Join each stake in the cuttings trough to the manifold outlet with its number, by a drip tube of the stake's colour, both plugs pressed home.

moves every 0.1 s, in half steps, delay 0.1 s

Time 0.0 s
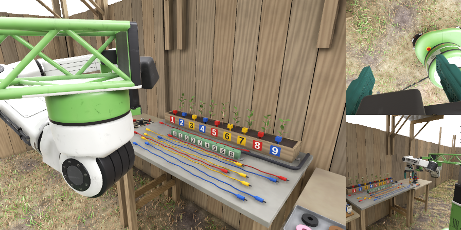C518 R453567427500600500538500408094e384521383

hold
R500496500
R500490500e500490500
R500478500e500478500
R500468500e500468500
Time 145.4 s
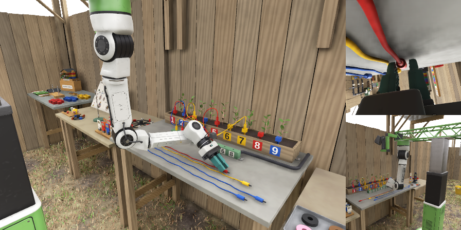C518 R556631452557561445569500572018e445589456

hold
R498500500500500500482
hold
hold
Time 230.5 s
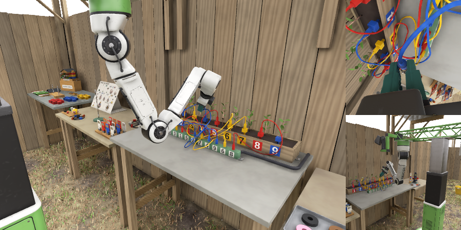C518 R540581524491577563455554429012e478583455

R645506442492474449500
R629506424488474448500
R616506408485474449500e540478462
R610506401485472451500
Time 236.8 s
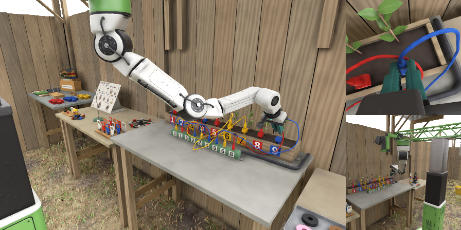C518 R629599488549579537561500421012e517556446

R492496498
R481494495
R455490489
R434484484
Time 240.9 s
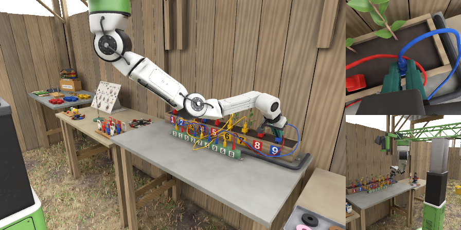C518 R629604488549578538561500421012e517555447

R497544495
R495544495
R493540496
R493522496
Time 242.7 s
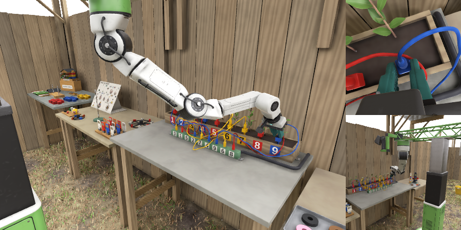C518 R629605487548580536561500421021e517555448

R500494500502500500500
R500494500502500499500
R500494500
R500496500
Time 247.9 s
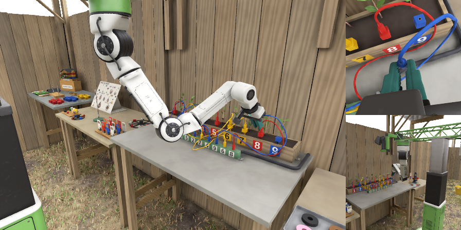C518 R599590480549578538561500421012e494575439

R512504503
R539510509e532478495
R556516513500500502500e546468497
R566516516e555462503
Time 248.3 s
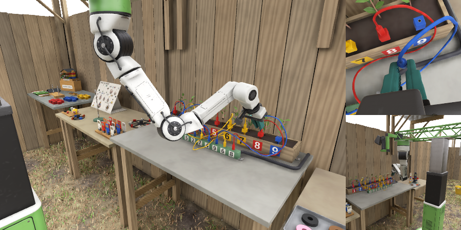C518 R603591481548579538561500421012e496574439

R570518519498500501500
R574518518
R572518517
R566518516
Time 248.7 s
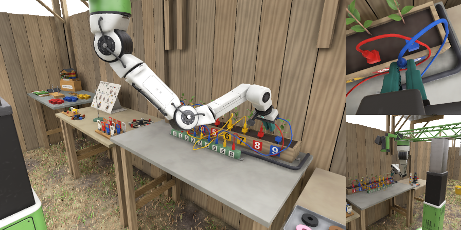C518 R618595485547580537561500421012e508565441

R556516515498502500500
R537508509
R519502505500500500500
hold
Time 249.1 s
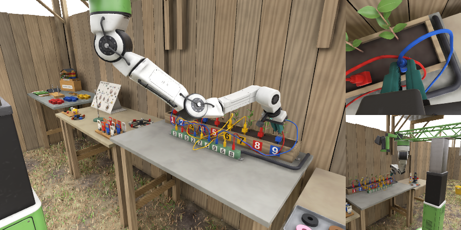C518 R628598487547580536561500421012e518555446

R502500500
hold
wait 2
R498504500
R498508500
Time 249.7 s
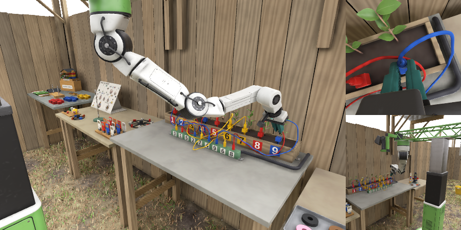C518 R629598487547580536561500421012e518554446

R498510500
R500512500
R500516500
R498518500
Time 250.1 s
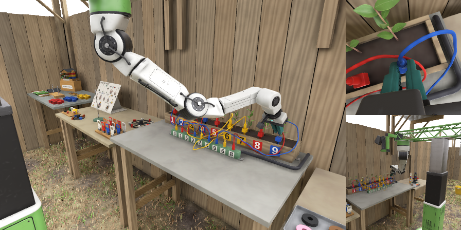C518 R629601487547580536561500421012e518555446

R498524500498500501500
R499530498
R499538498497500503500
R499542496
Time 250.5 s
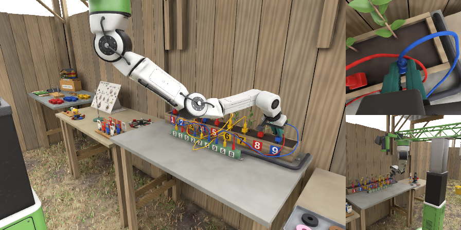C518 R629603487548580537561500421013e518555447

R493544496
R488544497
R491546496
R495546495
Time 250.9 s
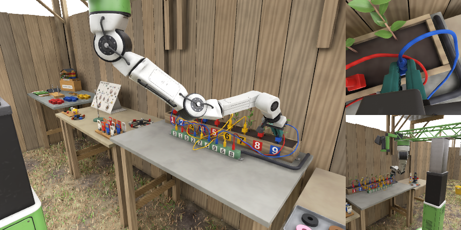C518 R629604488550578538561499421013e517556447

R493544496
R490540498
R492524498
R495506497
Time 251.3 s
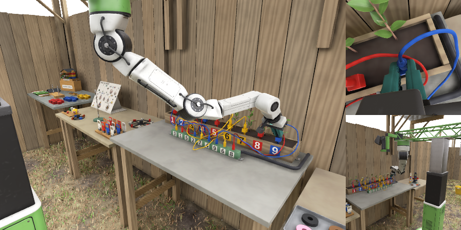C518 R629604488549578538561500421013e517556447

R495504497494500507500
R495502497497500503500
hold
hold
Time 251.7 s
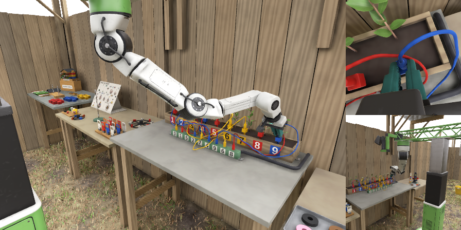C518 R629604488548580536561500421012e518555447

R497514497
R495524495497500503500
R497532495
R497540493
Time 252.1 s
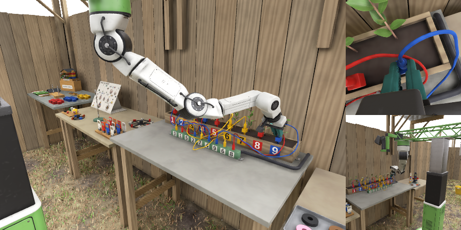C518 R629604487548580537561499421012e517555448

R491542496496502507500
R488544497
R491546496
R495546495
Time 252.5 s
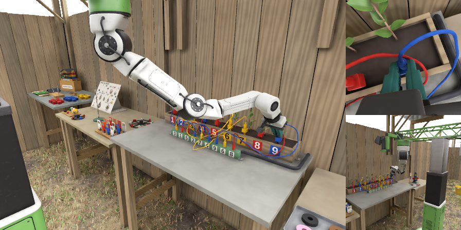C518 R629604488549579537561499421012e517556447

R493546494
R491542496
R493528496
R495514497494500507500
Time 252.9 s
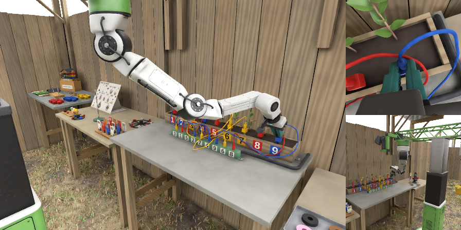C518 R629604488549579538561500421013e517556447

R495510497
hold
hold
R499502498498500501500
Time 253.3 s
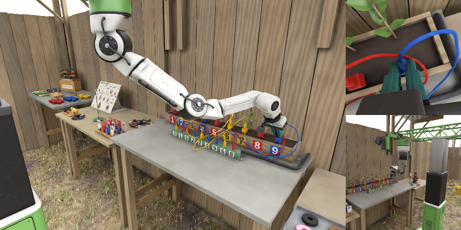C518 R629604488548580537561500421012e517556448

R499494498500500500500e502498490
R499486498
R499478498
R499470498
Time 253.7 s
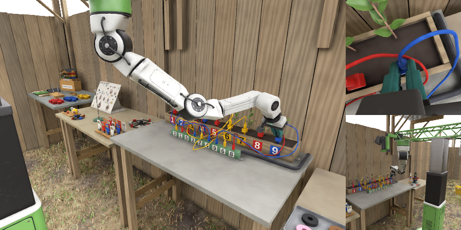C518 R629604487548580537561500421013e517555446

R500462498
R502458500
R502468500
hold
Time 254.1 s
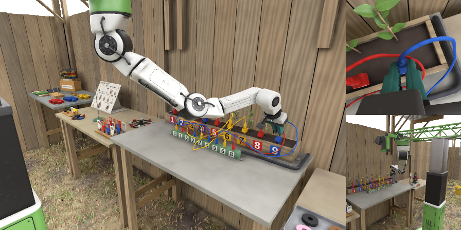C518 R629599487548580537561499421012e518555446

R500500500
hold
hold
hold
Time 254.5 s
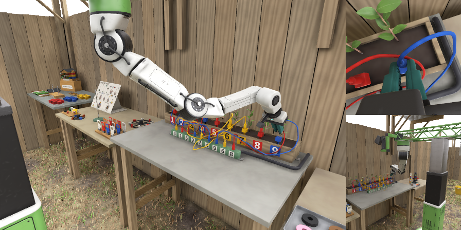C518 R629599487548580537561500421012e518555446

R492496498
R481494495
R458488488
R434482484
R418478481
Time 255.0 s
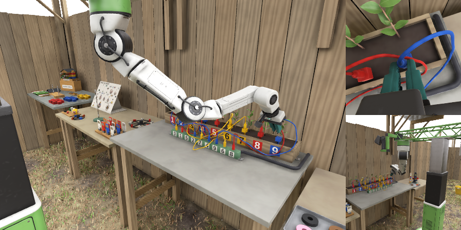C518 R622597486548580537561500421012e511563442

R414476480
R414476480
R418478481
R436484485
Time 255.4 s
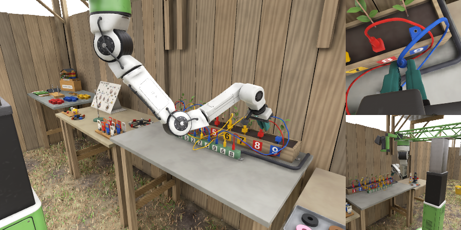C518 R607592482548579537561500421012e500571440

R459490490
R490498498
R514504503500500502500
R539510509
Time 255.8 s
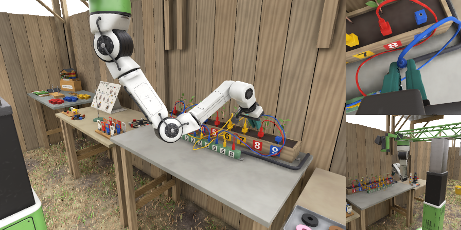C518 R598590480548580537561500421012e494575439

R556514513498500501500e548468497
R566518516498500501500
R570518517498500501500
R572518517497500503500
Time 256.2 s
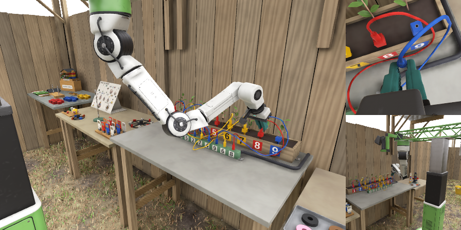C518 R610594483546581536561500421012e505567440

R572518517
R566516516500502502500
R556514513
R537508509
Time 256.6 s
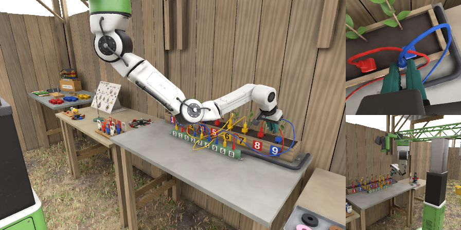C518 R623597486545583535561500421012e515558444

R519504505498500500500
hold
hold
hold
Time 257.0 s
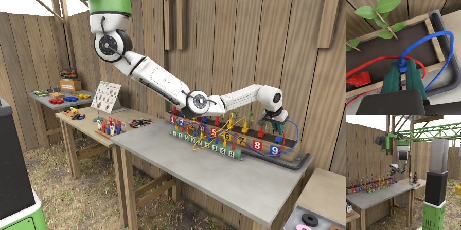C518 R629598487545583534561500421012e519553447

R500504500
R500508500
R500512502502500500500
R500514502
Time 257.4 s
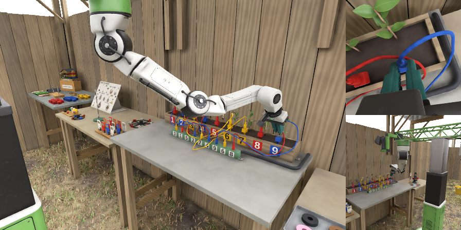C518 R629600487545583534561500421012e519553447

R498516500
R498518500
R499524498500500502500
R498530500
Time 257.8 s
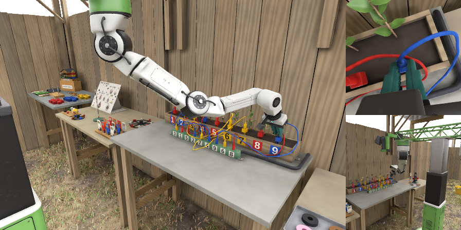C518 R628603487545583534561500421012e519553448

R499538498497500503500
R499542498
R494544499
R488544497
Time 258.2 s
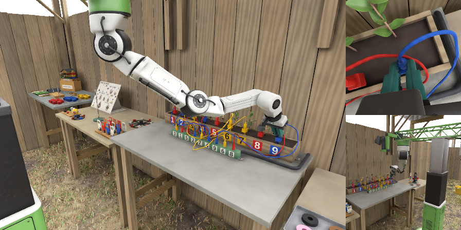C518 R629604488546582536561500421013e519553448

R490546498
R495546495
R493544496
R490540498
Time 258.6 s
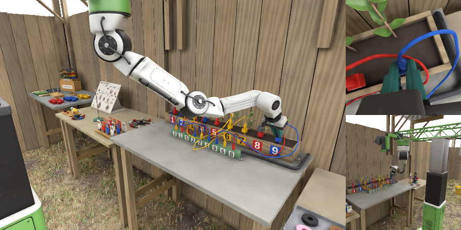C518 R629605488546581536561500421013e519554448

R492522498
R495506497
R495502497496500507500
R495502497497500503500
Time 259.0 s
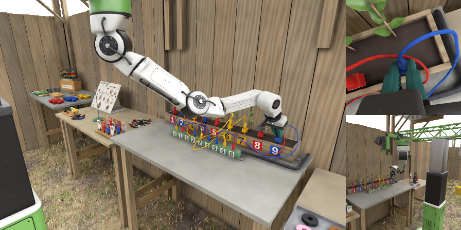C518 R629605488545583535561500421012e519553449

hold
hold
R495514497
R495524497
R495534495497500505500
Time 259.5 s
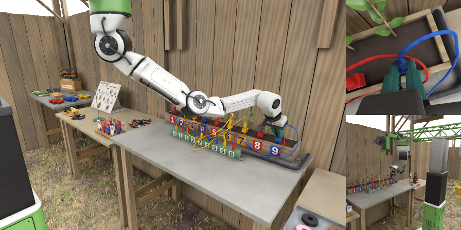C518 R629605488545582534561500421012e519553449

R495540495
R491544496
R486546497
R491546496
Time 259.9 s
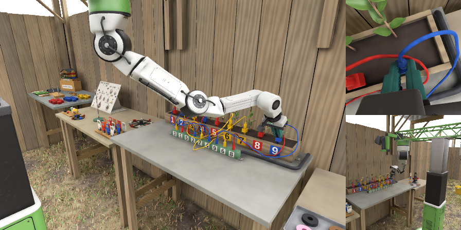C518 R629605488546581535561500421013e519553449

R495548495
R493548494
R490542498
R490526498
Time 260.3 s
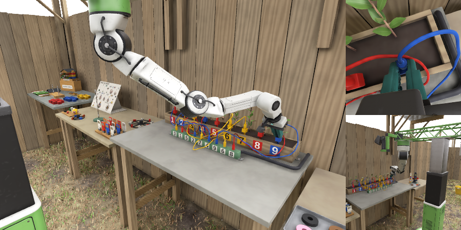C518 R629605488546581536562500421013e519553449

R494512499496502507500
R495508497
hold
hold
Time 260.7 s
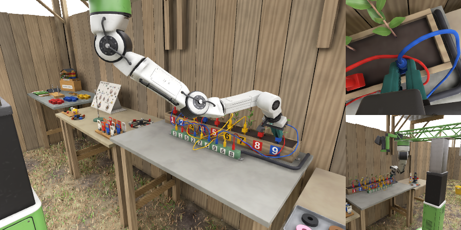C518 R629605488545582535561500421012e519554449

R498504500500500502500
R500502500500500502510
R500500500500500500508
hold
hold
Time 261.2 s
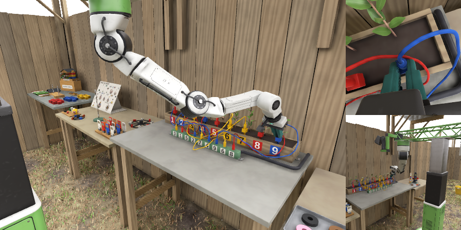C518 R629605488545582535561500421012e519554449

hold
hold
hold
R500498500e500498492
R500496500502500499500
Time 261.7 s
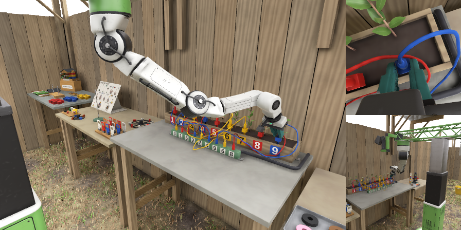C518 R629605488545582535561500421020e519553449

R500494500503500495500
R498492500503500495500
R498492500503500495500
R500496498503500497500
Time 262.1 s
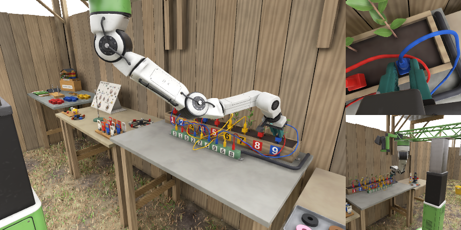C518 R629604488548580537561500421020e517555447

R500498500
hold
R500500500500500500480
hold
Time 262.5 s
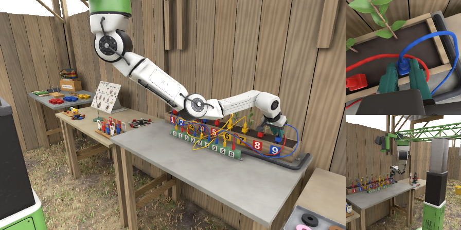C518 R629603488548579537561500421020e517556446

hold
hold
hold
hold
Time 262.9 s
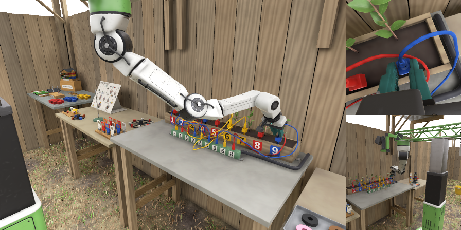C518 R629604488548579537561500421016e517556446

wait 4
R498504500
R498510500
R498514500
R496518499
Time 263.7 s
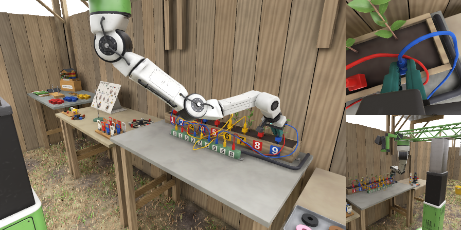C518 R629604488549579537561500421012e517556446

hold
hold
R496524499497500505500
R496530499494500507500
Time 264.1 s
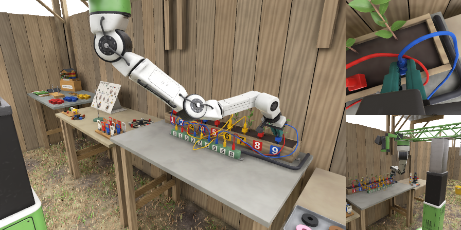C518 R629604488550578538561500421012e517556446

R497536497494500509500
R496540499494500509500
hold
R494542499
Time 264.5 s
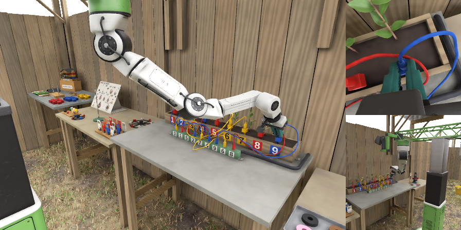C518 R629604488549579538561500421012e518555447

hold
hold
R496540499
R498540501
R500542502
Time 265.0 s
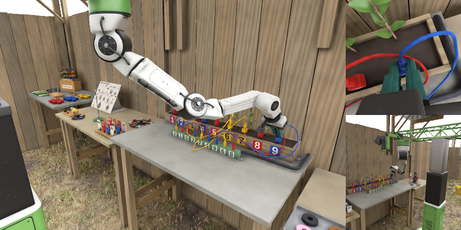C518 R629604488549579538561500421012e518555447

R499542504494502507500
hold
hold
R496540501
